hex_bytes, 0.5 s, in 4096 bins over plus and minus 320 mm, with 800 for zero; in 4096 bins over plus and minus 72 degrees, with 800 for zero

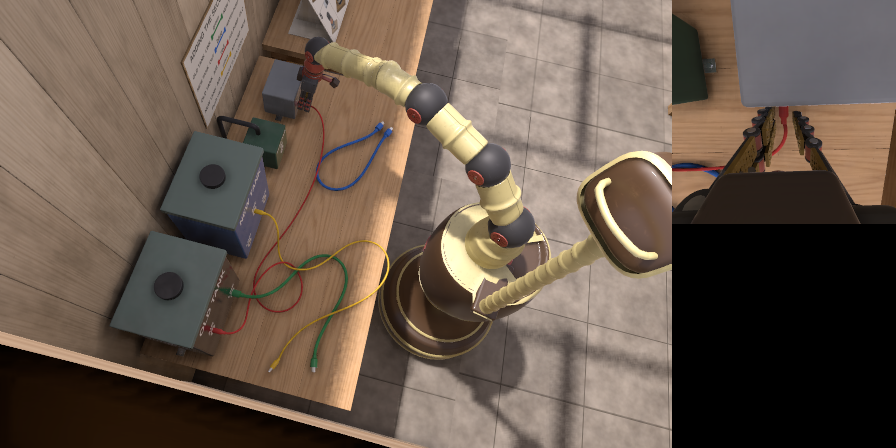R -36 1388 1010, -15 99 3, 24 1 97, 26. Base. Camera 1454, 5 93 36, 100 -5 0

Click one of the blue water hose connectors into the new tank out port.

75C80570D7F1860844CE4800800800
